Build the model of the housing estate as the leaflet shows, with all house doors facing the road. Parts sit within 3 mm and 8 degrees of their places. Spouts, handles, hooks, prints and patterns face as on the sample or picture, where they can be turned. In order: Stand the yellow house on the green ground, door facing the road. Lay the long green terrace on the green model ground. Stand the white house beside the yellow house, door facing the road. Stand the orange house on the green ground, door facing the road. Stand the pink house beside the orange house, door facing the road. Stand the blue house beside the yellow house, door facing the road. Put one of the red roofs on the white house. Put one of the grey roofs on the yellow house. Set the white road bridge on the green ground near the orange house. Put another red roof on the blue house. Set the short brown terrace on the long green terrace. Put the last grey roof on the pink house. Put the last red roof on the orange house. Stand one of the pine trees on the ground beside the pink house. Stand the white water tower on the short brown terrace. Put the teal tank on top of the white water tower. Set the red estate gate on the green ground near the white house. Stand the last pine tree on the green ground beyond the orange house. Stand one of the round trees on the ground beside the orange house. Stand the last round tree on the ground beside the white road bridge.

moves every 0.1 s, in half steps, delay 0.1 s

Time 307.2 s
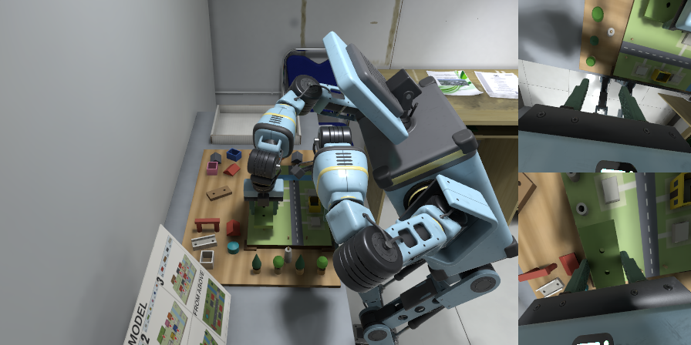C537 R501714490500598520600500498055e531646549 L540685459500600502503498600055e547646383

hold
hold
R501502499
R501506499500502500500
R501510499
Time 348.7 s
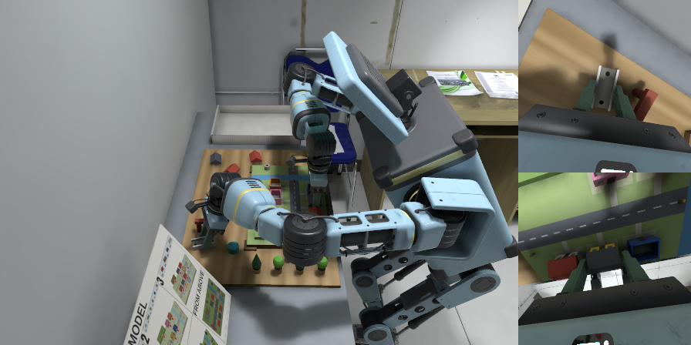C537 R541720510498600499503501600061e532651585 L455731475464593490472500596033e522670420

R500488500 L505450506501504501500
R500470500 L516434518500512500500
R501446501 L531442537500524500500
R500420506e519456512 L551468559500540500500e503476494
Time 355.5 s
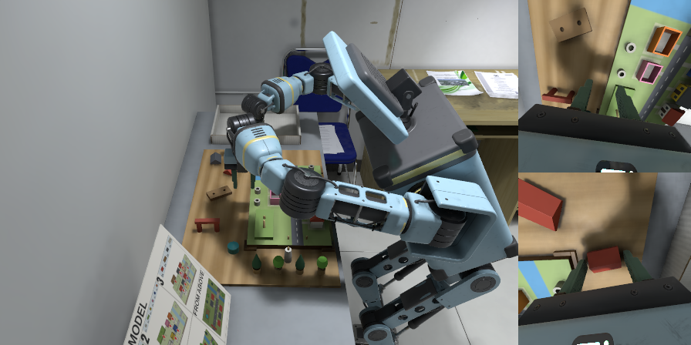C537 R492729584499600500485500599066e557669628 L485709513500600501600500498043e523658446

R500500500500500500481
hold
hold
hold
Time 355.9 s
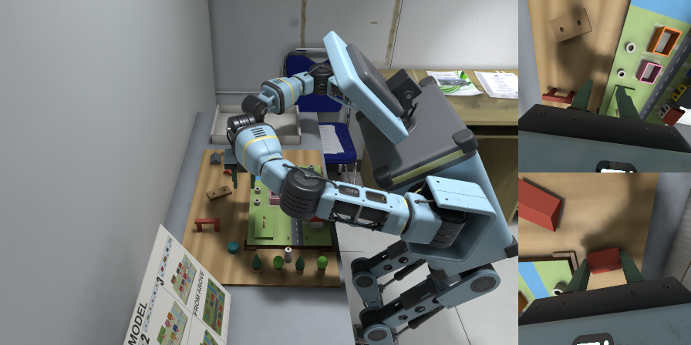C537 R492730584499600500485500599051e557669628 L485709513500600501600500498043e523658446

hold
R500500500500500500495
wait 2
R500480500 L488508511506492500540
R501458499 L475518526513484499540
R509438489 L454534544523470501540
R521428476499502499500e504468499 L435548562532456506530
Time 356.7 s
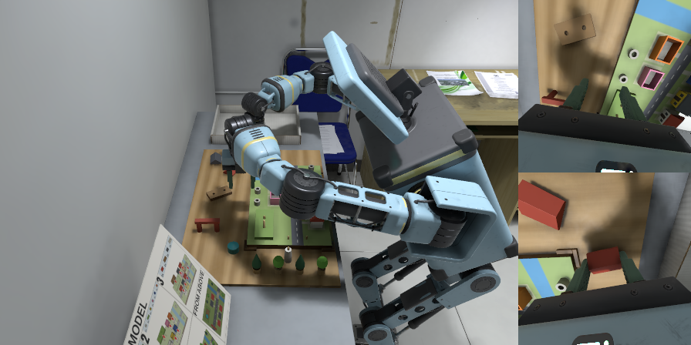C537 R492727584499600500485500599051e557667628 L483710515500600504600500503057e522660447

R539446454500504500500e504468499 L424554568538450509500
R557474432500506500500e500482497 L426550567535452512500
R571492417500508500500 L441538551526464511500
R575498413499508499500 L463522534517478509500
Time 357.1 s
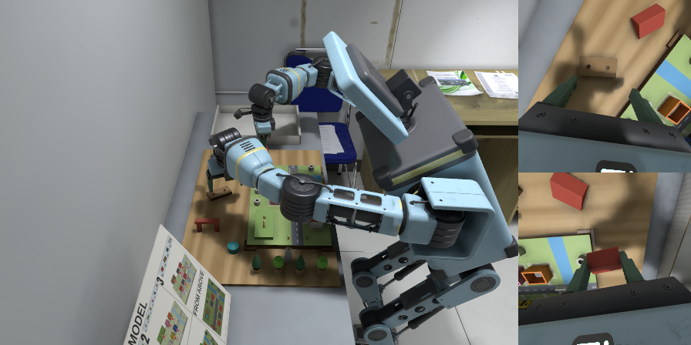C537 R499715577498600500487500599051e558662628 L469720528491596525594500534094e523670456

R577500409499508499500 L481510515510488505500
R577500406499508499500
R577500409499508499500e466484466
R577500409499508499500e460476453
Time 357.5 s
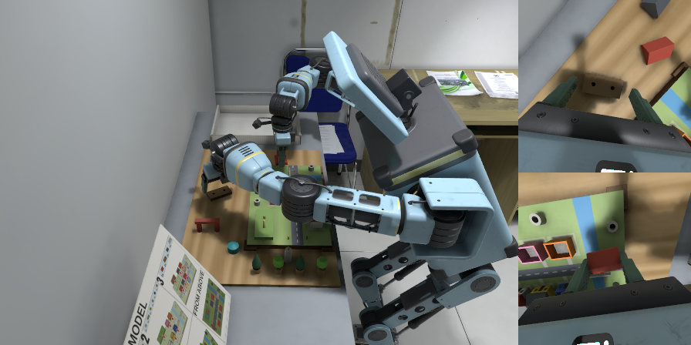C537 R518714555498600500494500600051e553660624 L462724534483593534588499548094e523673458

R575500410500508500500e455476444
R572502413500508500500e452482438 L500500500
R562500425499508499500e458486438
R547502444499506499500e470484452
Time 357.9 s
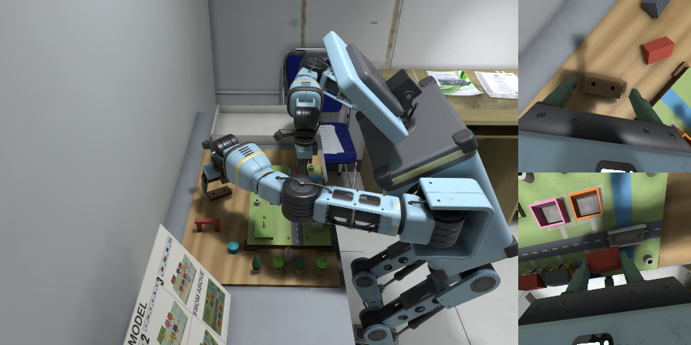C537 R534714535498600500500500600051e544656612 L462724534482593534588499548094e523673458

R527510467e482492468
R512516486e489508485
R503512494e494510497
hold
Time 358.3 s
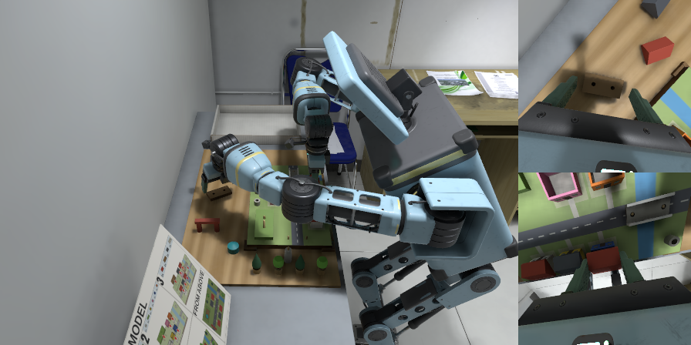C537 R541716527499600500502500600051e539654604 L462724534482593534588500548094e523673458

hold
hold
R500504503 L500514500
R500506503501502501500 L500528500
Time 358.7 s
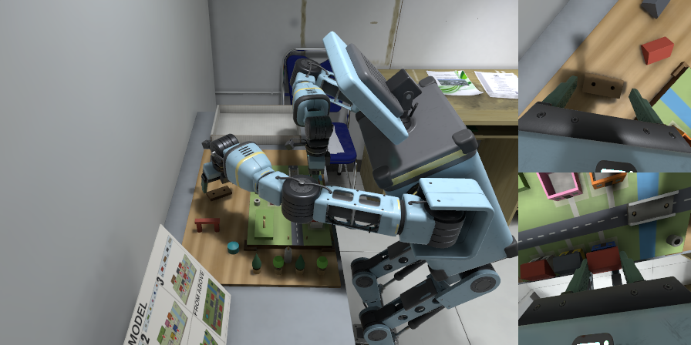C537 R541717527499600499502501600051e539655604 L462724534482592534588500548094e523673458

R500508500 L500534500
R500508500 L501532499500500500481
R500508500 L501520499
R500508500
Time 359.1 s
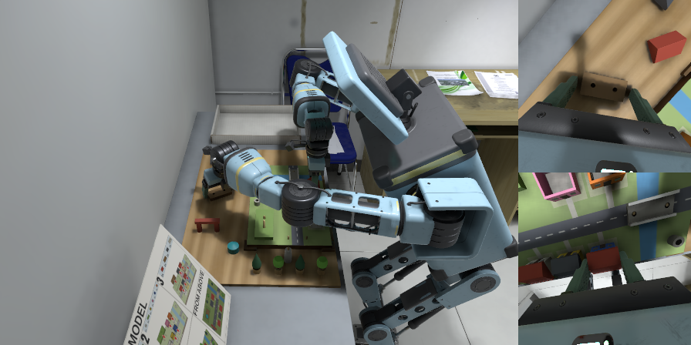C537 R541718527499600500503500600051e538655604 L462731534482593534588499548087e523677458

R500510500
R500508500
R500504500 L500500500500500500495
hold
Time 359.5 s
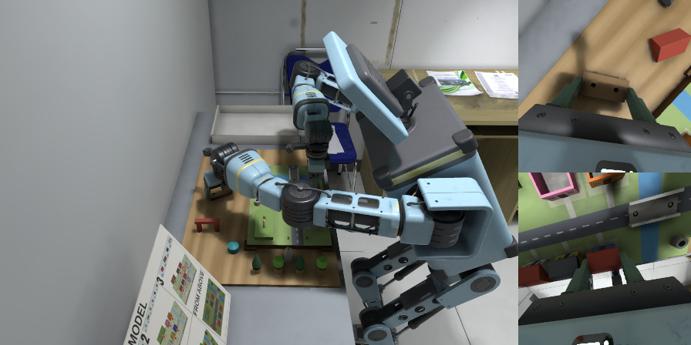C537 R541720527499600500503500600051e538657604 L462732533482593533588500548079e523677458

hold
R500502500500500500510 L500492500
L501480499
L509460489500492500500e494470473
R500498500 L520444477500482500500
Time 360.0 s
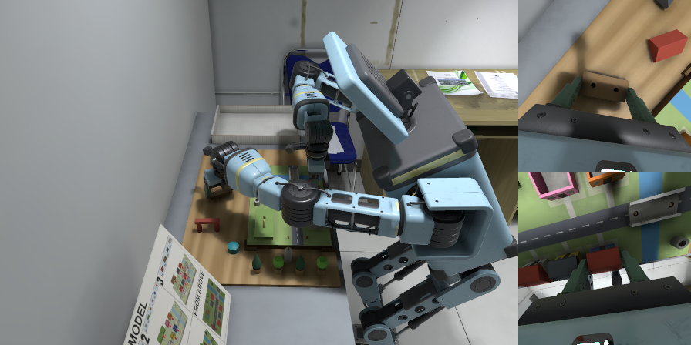C537 R541720527499600500503500600059e538657604 L462730533482593533588500548079e523676457

R500484500 L533444459500472500500
R500470500 L547454447500464500500
R500464500 L557462438500456500500
R500466500 L567474425500448497500e504456412
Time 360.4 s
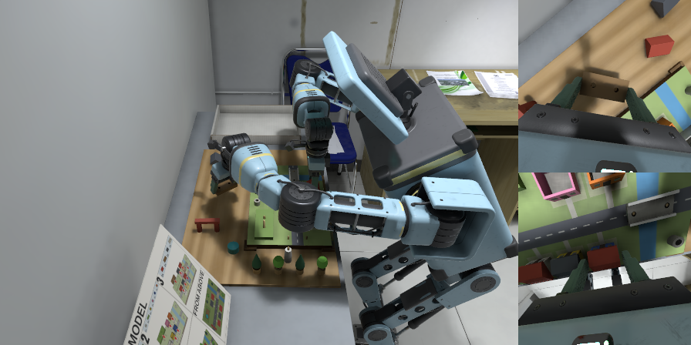C537 R541718527499600500503500600061e539655604 L468719527477592530579500561079e521667443

R496470501500500500495 L573486417500442497500e511456417
R485482508499506501500 L578496410499438499500
R471494518500514503500 L578500410499436499500
R447502534501526504500e518500529 L576502415499440499500
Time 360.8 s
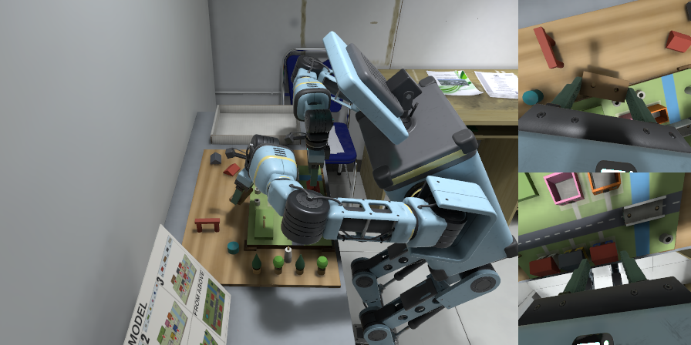C537 R540711528498600499505501600056e540652606 L485714508466592518544499590079e523658424

R426502546501538504500e522502534 L566500427500448500500
R412500555501544504500e522506534 L547502447499462499500
R405500559503546506500 L527504467499478499500
R404500560504548507500 L512506486499490499500
